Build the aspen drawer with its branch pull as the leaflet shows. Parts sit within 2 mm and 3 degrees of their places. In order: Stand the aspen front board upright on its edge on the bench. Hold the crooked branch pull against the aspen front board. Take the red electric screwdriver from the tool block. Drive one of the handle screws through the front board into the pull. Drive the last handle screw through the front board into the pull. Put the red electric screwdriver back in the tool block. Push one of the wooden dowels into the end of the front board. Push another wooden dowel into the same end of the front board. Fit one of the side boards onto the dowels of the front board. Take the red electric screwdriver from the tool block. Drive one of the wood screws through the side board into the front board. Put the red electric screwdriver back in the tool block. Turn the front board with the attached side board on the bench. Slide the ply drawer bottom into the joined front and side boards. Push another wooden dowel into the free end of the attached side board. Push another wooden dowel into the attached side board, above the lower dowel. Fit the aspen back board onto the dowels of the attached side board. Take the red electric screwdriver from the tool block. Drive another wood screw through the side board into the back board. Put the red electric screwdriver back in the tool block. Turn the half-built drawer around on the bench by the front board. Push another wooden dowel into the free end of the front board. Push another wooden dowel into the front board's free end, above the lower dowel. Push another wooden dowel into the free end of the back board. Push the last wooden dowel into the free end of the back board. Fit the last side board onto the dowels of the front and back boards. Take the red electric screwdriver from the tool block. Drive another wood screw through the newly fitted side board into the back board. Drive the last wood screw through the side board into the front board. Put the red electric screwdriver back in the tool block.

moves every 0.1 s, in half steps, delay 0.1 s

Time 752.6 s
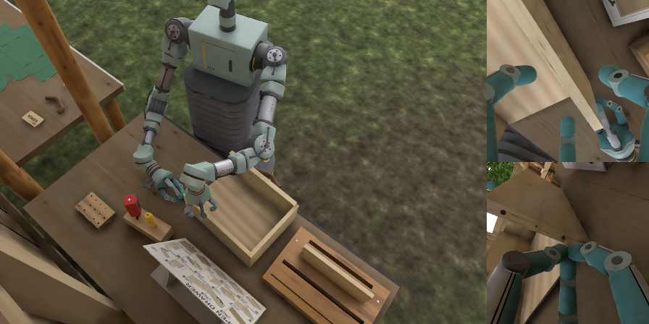C559 R433830411571517432487599511001t500493645i507504646m492505646e399813521 L458801387500600500431500427069t500542647i537479646m463479647e513761428

L505620506t500488500i490506500m511506500
L503610505t500488500i490506500m511506500
L502594504t500488500i490506500m511506500
L500568504t500488500i490506500m511507500
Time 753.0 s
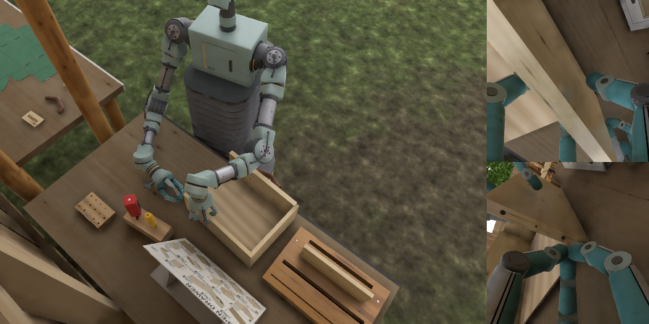C559 R433831411571517432487599511001t500493645i507504646m492505646e399813521 L459818388500600500432500427043t500528647i526485646m474485647e514771432

L502548504t500488500i490506500m511507500
L501532502t500495500i490506500m505503500
L502528504t500501499i495503500m506503499
L502526504t500488494i490507494m512508493
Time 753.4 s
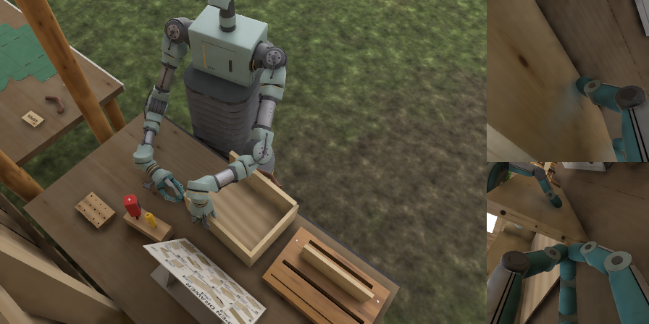C559 R433830411571517432487599511001t500493645i507504646m492505646e399813521 L459828388500600500431500427020t500518648i515490647m485491648e513776434

L502524504t500470482i473518477m530520475
L502526504t500459469i461525456m540526454
L502526504t500456462i463527452m537528451
L503526505t500457463i463527451m537527449
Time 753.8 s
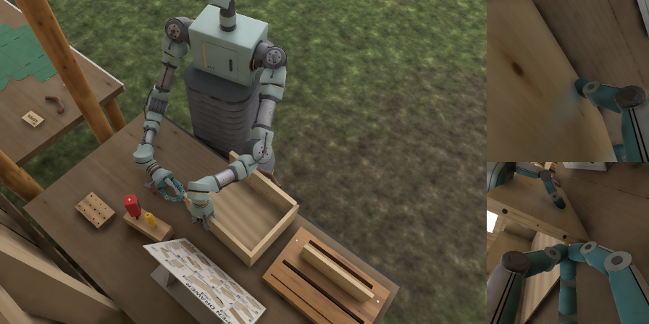C559 R433830411571517432487599511001t500493645i507504646m492505646e399813521 L459829388499600499431499427008t500516646i506491643m495491643e512777434

L503526505501500497500m537528449
hold
Rt499506497i492497496m511494494 L503528505
hold
hold
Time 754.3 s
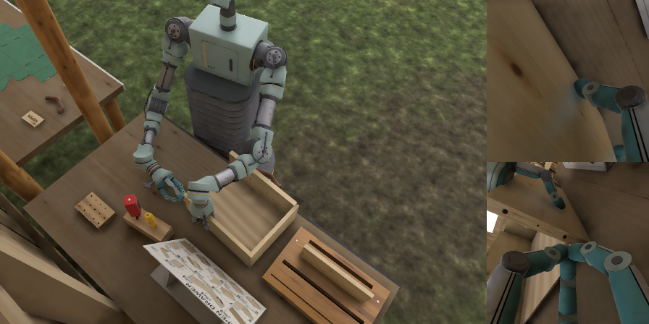C559 R433830411571517432487599511001t500493645i507504646m492505646e399812520 L459829388499600499431498427008t500515646i505491643m496491643e512777434

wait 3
R503498496
R505500496
R507500492
R509500491
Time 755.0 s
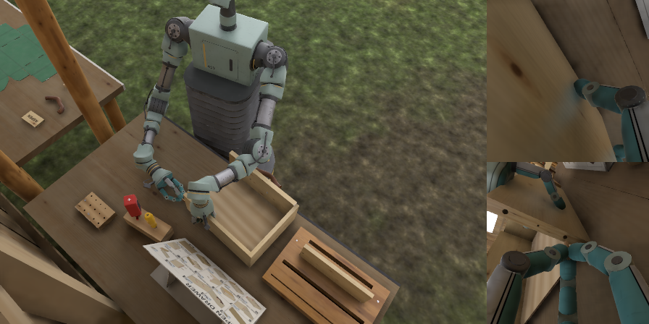C559 R433830411571517432487599511001t500493645i507504646m492505646e399812520 L459829388499600499431498427008t500515645i505491643m496491643e512777434

R511500490
R511500490
hold
R506498495500498500500
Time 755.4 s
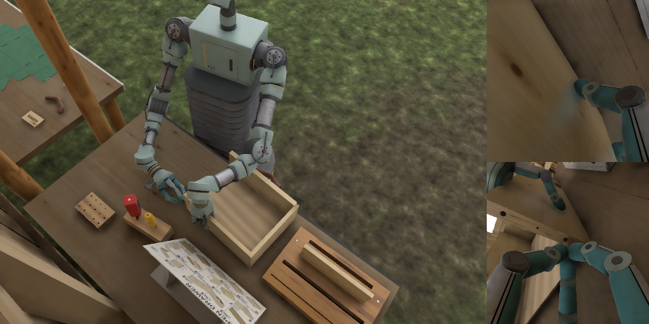C559 R434830410571517432487599511001t500493645i507504646m492505646e400812519 L459829388499600499431498427008t500515645i505491643m496491643e512777434

hold
Rt499506497i491496495
hold
hold
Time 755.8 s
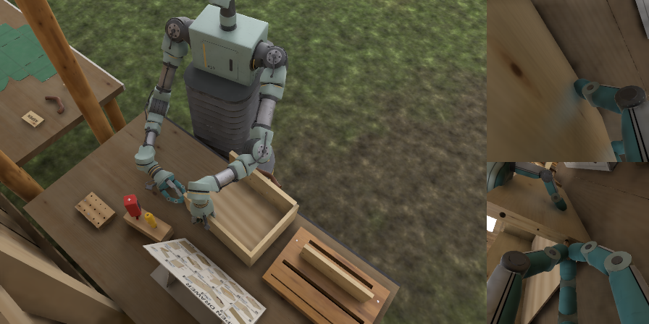C559 R435830409572517432487599511001t500492646i507504646m492505646e400812518 L459829388499600499431498427008t500515645i505491643m496491643e512777434

hold
R501500497
R500502496
hold
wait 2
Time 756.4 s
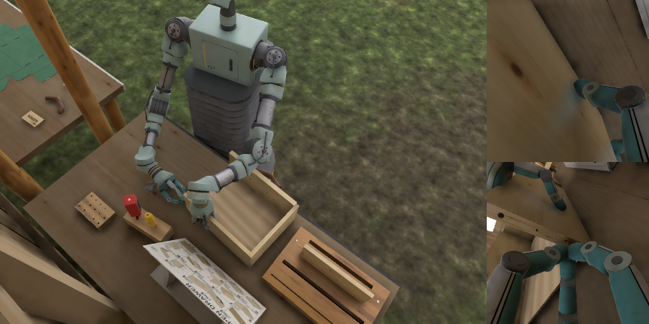C559 R435830409572517432487599511001t500492646i507504646m492505646e401812517 L459829388499600499431498427008t500515645i505491643m496491643e512777434

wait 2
R501500497
R503500496
R505500496
R506500495
R506500493
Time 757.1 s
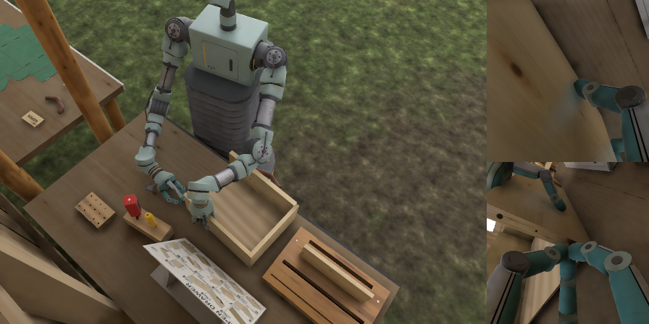C559 R435831408572517432487599511001t500492646i507504646m492505646e401812517 L459829388499600499431498427008t500515645i505491643m496491643e512777434

R506500493
R507500492
R507500492
hold
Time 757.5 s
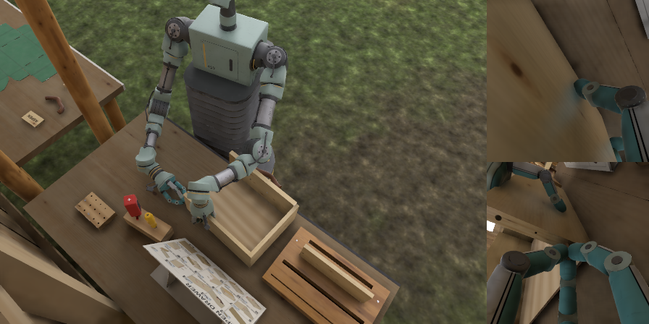C559 R436831408572517432487599511001t500492646i507504646m492505646e402811516 L459829388499600499431498427008t500515645i505491643m496491643e512777434

hold
Rt499506497m510495494
hold
hold
R502500499
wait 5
Li465527451m536528449
Lm535528449
Rt499504498i494497497m507496496
Rt500501499i498499499m502499499 Lm536528449
Rt500499500i501500500m499500500
Rt500498500i502501500m498501500
Rt500497500i502502500m497502500 Li464527452m537528449
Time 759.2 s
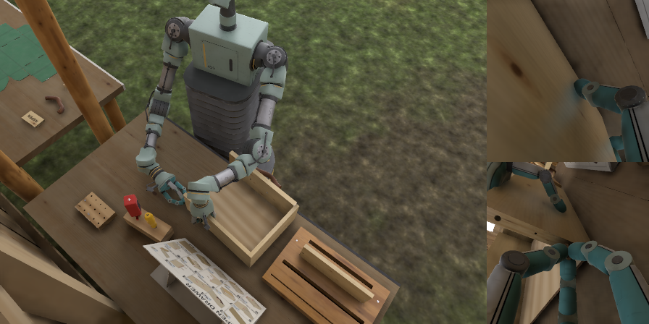C559 R436831407572517432487599511003t500491646i508504646m491505646e402811516 L459829387499600499431498427008t500515645i505491642m496491643e512777434

hold
Rm499501500
R497498499t500498500i502501500
Rm500500501
Rt500498501m499500501
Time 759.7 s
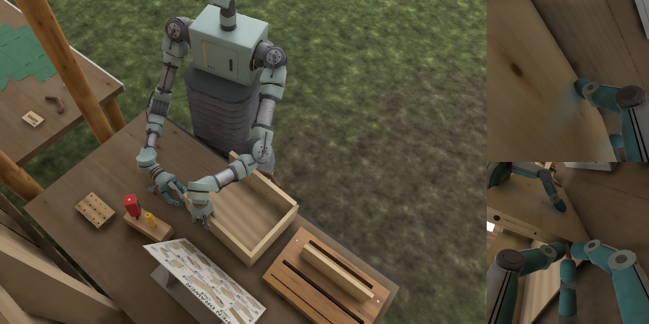C559 R437831407572517433487599511009t500488646i511506646m489507646e402811516 L459829387499600499431498427008t500515645i505491642m496491643e512777434

Rt500498501
R495500504
R493500508
R488504512
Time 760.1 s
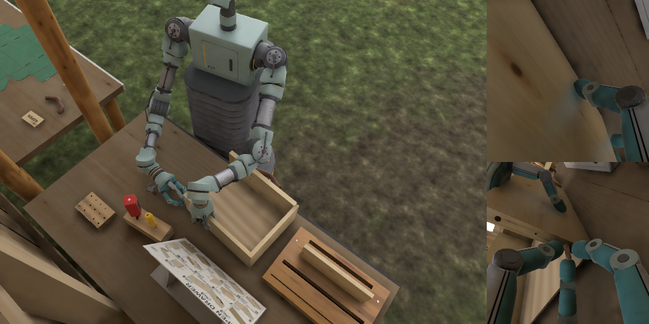C559 R436831407572517432487599511012t500486647i512507646m488507647e402811516 L459829387499600499431498427008t500515645i505491642m496491643e512777434

R486506513
R488506512
R489504510
hold
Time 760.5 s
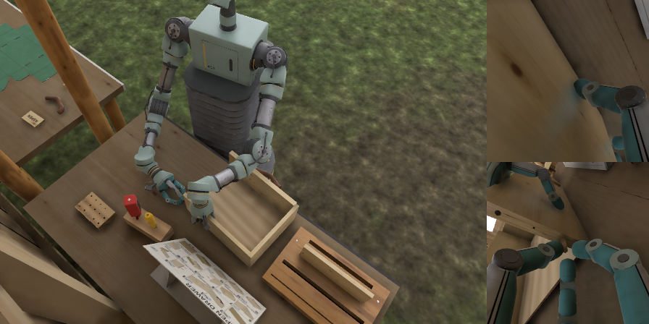C559 R434831409572517432487599511012t500486647i512507646m488507647e401812518 L459829387499600499431498427008t500515645i505491642m496491643e512777434

R497502504
hold
hold
hold
Rt500502500i498499500m502499500
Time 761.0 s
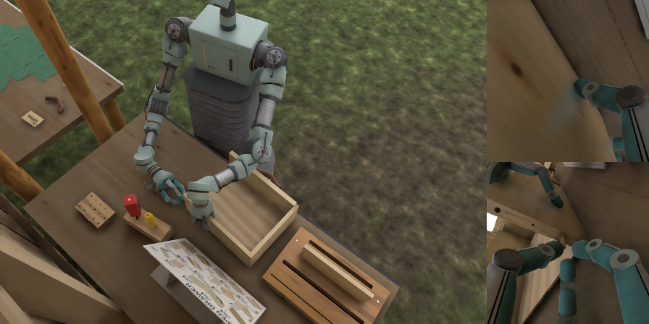C559 R434832410572517432487599511012t500486647i512507646m488507647e400812519 L459829387499600499431498427008t500515646i505491642m496491643e512777434

Rt500523489i481489486m519489486
Rt500523488
hold
Rt500514491m513492489
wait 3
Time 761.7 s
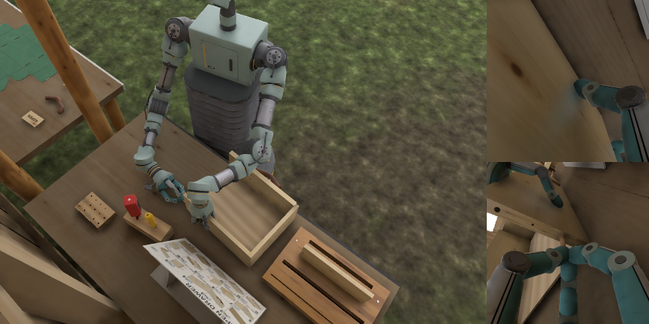C559 R434832410572517432487599511000t500495643i506505642m494505642e400812519 L459829387499600499431498427008t500515646i505491642m496491643e512777434

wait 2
R505498496
R511498490
R517498483
R519500480
R523500478
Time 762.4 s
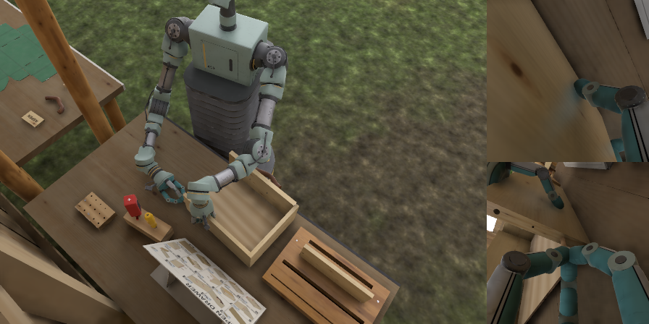C559 R435832409572517432487599511000t500496643i506505642m494505642e401812518 L459829387499600499431498427008t500515646i505491642m496491643e512777434

R523500478
R521500479
R520500482
R520500482
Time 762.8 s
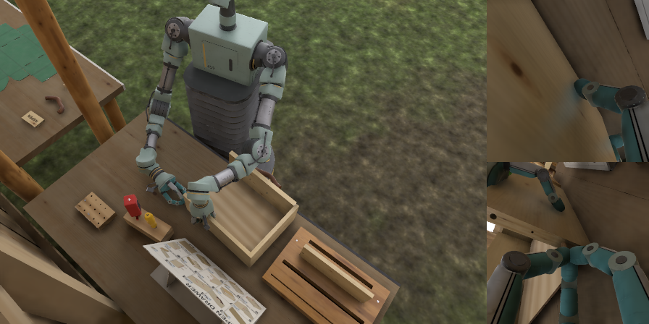C559 R437832407572517432487599511000t500496642i506505642m494506642e402811516 L459829387499600499431498427008t500515646i505491642m496491643e512777434

R520500482
R520502482
R520502482
R520502482
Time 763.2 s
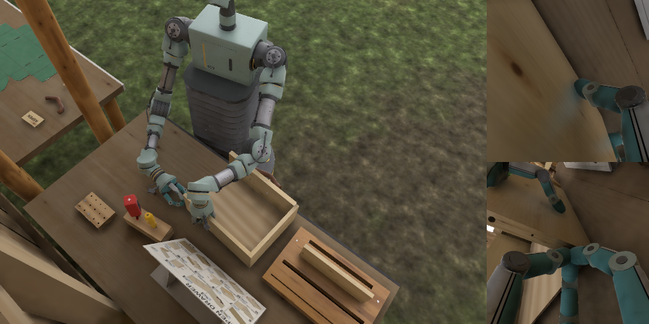C559 R437831406572517432487599511000t500497642i506506642m494506642e403811514 L459829387499600499432498427008t500515646i505491642m496491643e512777434

R523502483t500519488
R523502483t500519488
R525502482
hold
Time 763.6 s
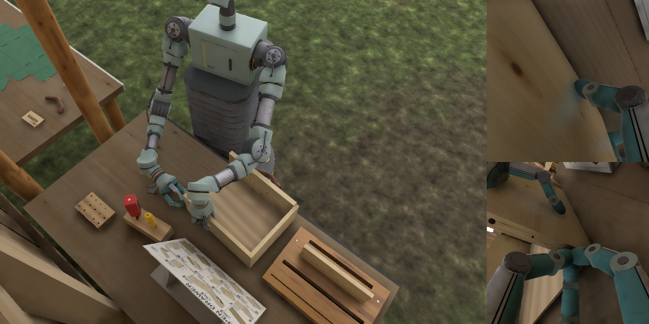C559 R438832405572517432487599511000t500500641i506508642m494508642e404810514 L459829387499600499432498427008t500515646i505491642m496491643e512776434

R522494485
R522490485
R523490483
R525490482
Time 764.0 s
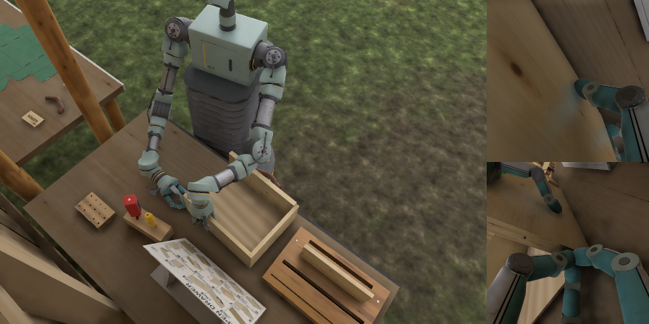C559 R439833404571518432487598512001t500502640i506510642m494510643e405810513 L459829387499600499432498427008t500515646i505491642m496491643e512777434

hold
Rt500514489
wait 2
R507494497500500500500t500478507i508498504m494500504
R512488497t500473508i509499505m493501505
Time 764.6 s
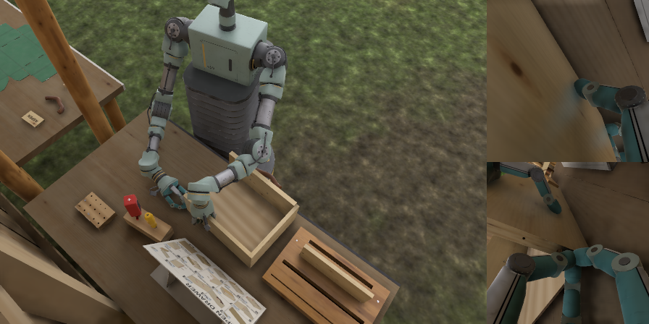C559 R439833404571518432487598512001t500502640i506510642m494510642e405810512 L459829387499600499432498427008t500515646i505491642m496491643e512777434

R504484505499500498500t500470508i507501504m493502504
R499478512t500470509i504500502m491503505
R491478519t500468511m491503504
R485478525497498499500t500468511
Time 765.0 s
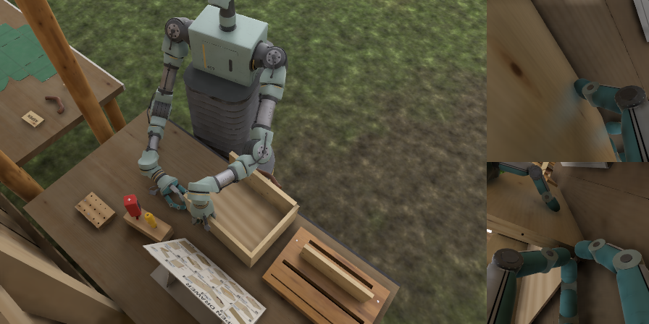C559 R438833405571518432487598512011t500492640i514509647m487509646e404811514 L459829387499600499432498427008t500515646i505491642m496491643e512777434

R486484522t500475509m499500500
R483496521t500500502
Rt500515498m502499499
R491500509t500518497i500499500
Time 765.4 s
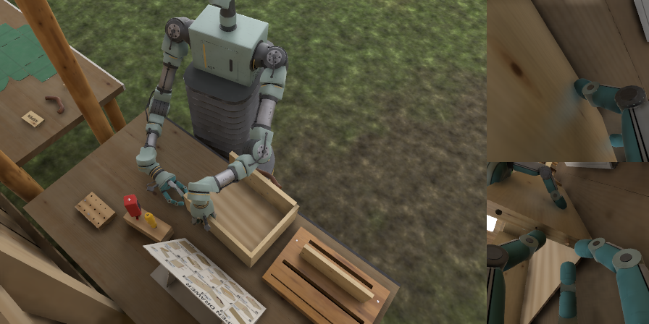C559 R436831408572517433487599511029t500468650i514509647m484509647e402812517 L459829387499600499432498427008t500515646i505491642m496491643e512776434

Rm502499500
Rt500506498m501499500
hold
hold
hold
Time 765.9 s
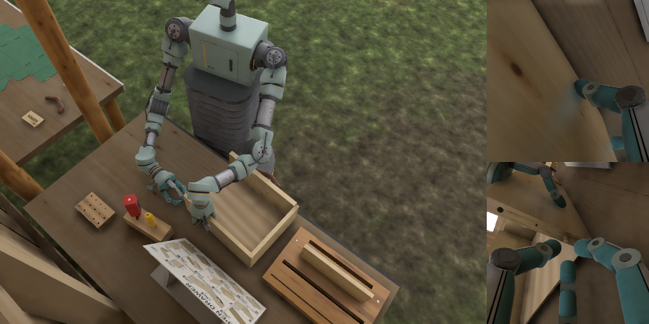C559 R435831409572517433487599511017t500484647i514508647m486508647e401812518 L459829387499600499432498427008t500515646i505491642m496491643e512776434

hold
hold
R498498501
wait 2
R493492508 L502524510
R489488514 L502520508
R489488514 L502512508
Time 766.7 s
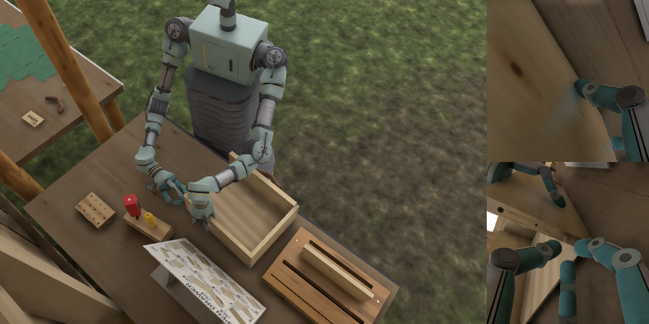C559 R435831409572517433487599511017t500484647i514508647m486508647e400812518 L459829387499600499432498427008t500515646i505491642m496491643e512776434

L503506505500500500500
L502500504
R499496503 L502498504
hold
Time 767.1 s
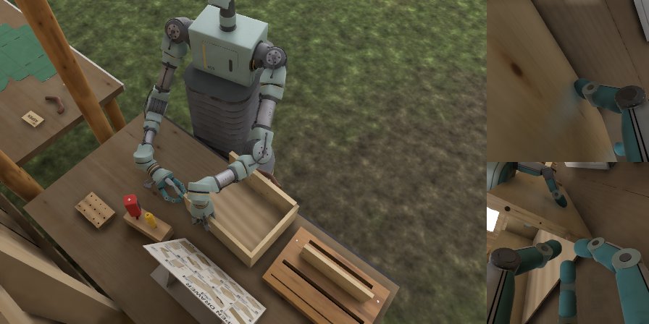C559 R433830411572517433487599511017t500484647i514508647m486508647e399812520 L459829387499600499432498427008t500515646i505491643m496491643e513777434

L502498504
hold
hold
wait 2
R501496502
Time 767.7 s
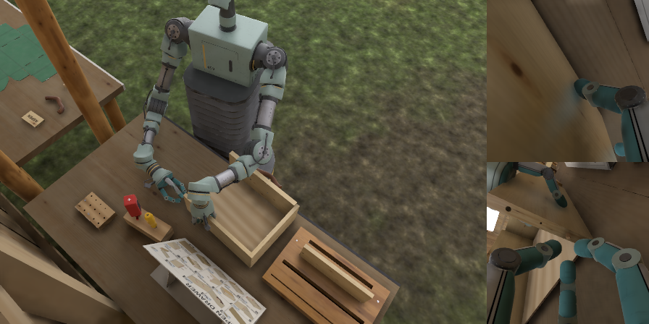C559 R433830411572517433487599511017t500484647i514508647m486508647e398813521 L459829387499600499432498427008t500515646i505491643m496491643e513777434

hold
hold
hold
L501496502
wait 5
Lm536528449
Li466527452m535528449
Lt500459466i467525454m534526452
R494496511 Lt500477487i482516482m519516481
R488494526 Lt500501500i503500500m497500500
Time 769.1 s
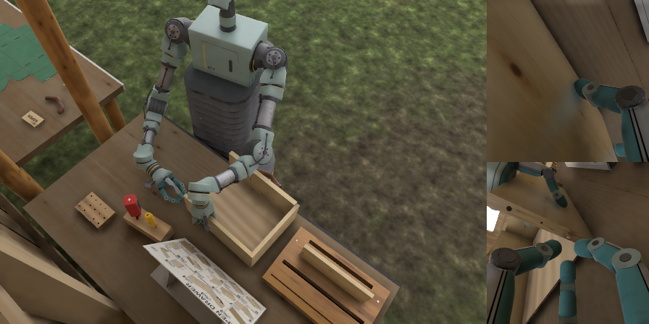C559 R433830411572517433487599511017t500484647i514508647m486508647e398813521 L459829387499600499432498427008t500515646i505491642m496491643e513777434

R474490552 Lt500502500i505499500m495499500
R458486581 L500494504t500503499i506499500m494499500
R443486606 L500486504t500503499i506499500m494499500
R435482621 L498472505t500509500i512497502m487496502
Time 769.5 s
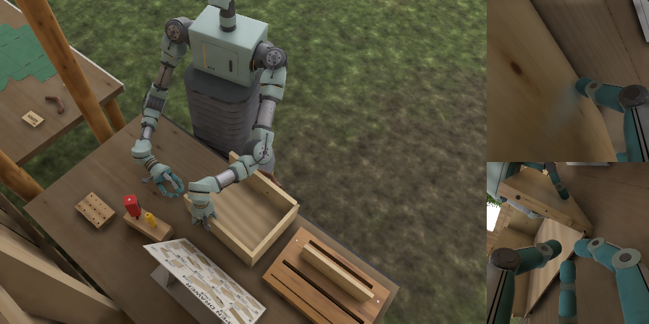C559 R429829418572517432487599511017t500484647i514508647m486508647e395814526 L459829387499600499432498427016t500518646i510489643m491489643e513777434

R432480629 L500448504t500517501i522493503m476492503
R432478633 L502420504t500523501i532488503m471489503
R433480635 L504394505t500527501i529487502m473488502
R433480635e456484622 L504374505t500519500i519490501m482491501
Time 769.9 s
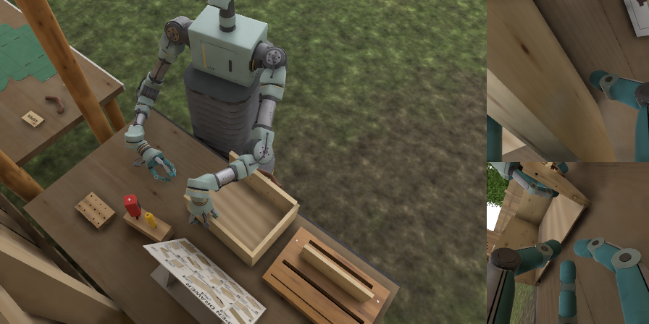C559 R419826437572517432487599511017t500484647i514508647m486508647e386815545 L459822387499600499431498427061t500538647i534481646m467481646e513774433

R434480632 L504362505i508495500
R434480628 L504358505
R442482613 L504370503
R454486590 L504394503500500500500
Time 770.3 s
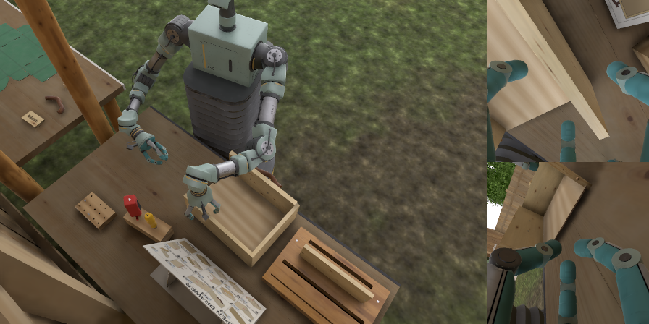C559 R409824456572517432487599511017t500484647i514508647m486508647e379812564 L459802387499600499432498427090t500553647i547474647m454474647e515764429

R471490562 L502426504i499500500
L504458503
hold
hold
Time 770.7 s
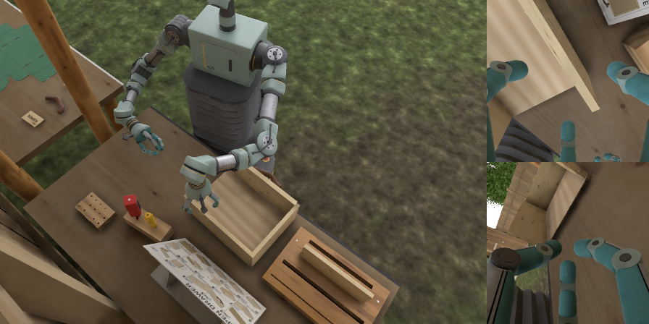C559 R404822466572517433487599511017t500484647i514508647m486508647e376808575 L459791388499600499431498427090t500553646i546474647m454474647e515754426

hold
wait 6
R503496501 B500500501
B499499507
B499498517
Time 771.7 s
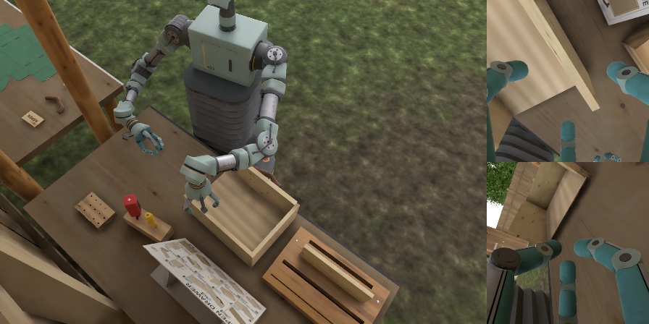C559 R404822466572517433487599511017t500484647i514508647m486508647e375808575 L459791388499600499432498427090t500553646i546474647m454474647e516753426

B498496530
B497494542
R503498501 B495492553
B494491562
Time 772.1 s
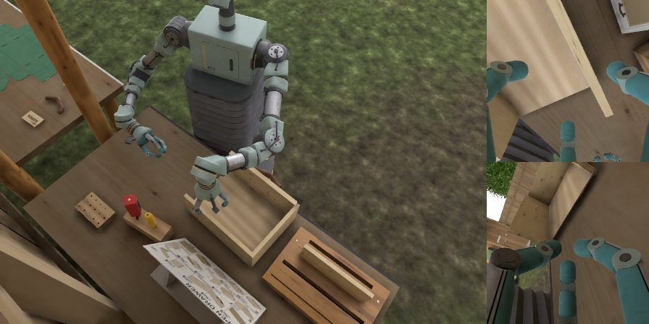C559 R409822462577517438487599510017t500484647i514508647m486508647e373808568 L470791387499600499437498422090t500553646i546474647m454474647e523753430

B494490570
B494489576
B494488581
B494487585
